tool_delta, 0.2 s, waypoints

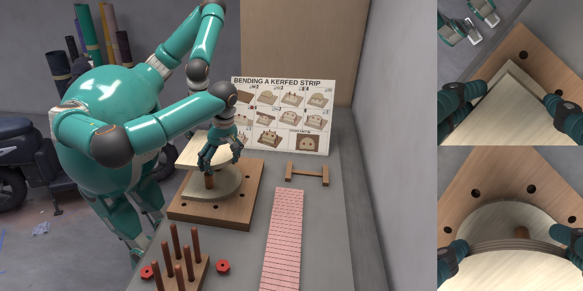R -20 546 766, -7 99 12, -87 0 -48, 82, tips 0 -47 146, 12 44 147, -12 60 146. L -93 547 961, -4 100 8, 92 0 40, 57, tips 0 39 146, 12 -29 146, -12 -42 147. Base. Camera 739, -3 53 85, 100 6 0

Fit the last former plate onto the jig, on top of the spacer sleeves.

R494494517500497497485t500502500i500500500m500489502 L487501509500499500485t500489499i500500500m500515499 B500500500
